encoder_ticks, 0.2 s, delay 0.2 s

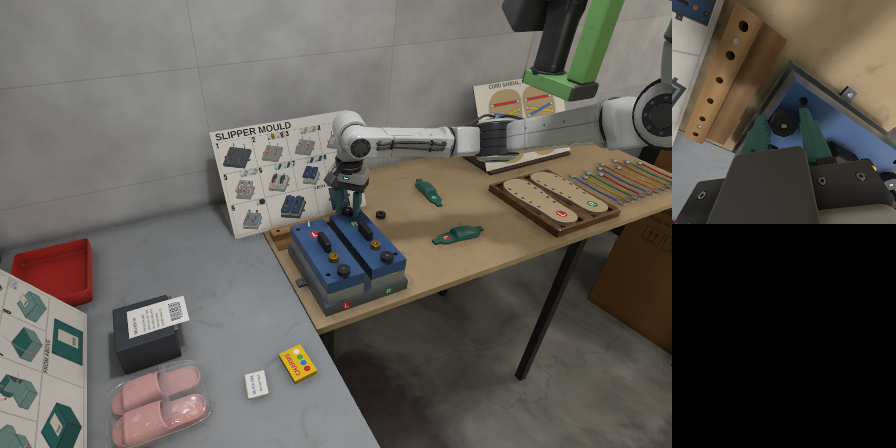R joints -3 60 -78 81 58 -96 122, 806 360 83, 0 0 -100, -68 -73 0, 38. Torso joints 486. Base. Camera -56 762 717, 75 -32 -58, -39 -92 1
2014,2727,1157,2971,2712,961,3437,38,486,0,0,2048

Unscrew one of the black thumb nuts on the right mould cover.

1994,2685,1223,2964,2652,923,3801,20,487,0,0,2048
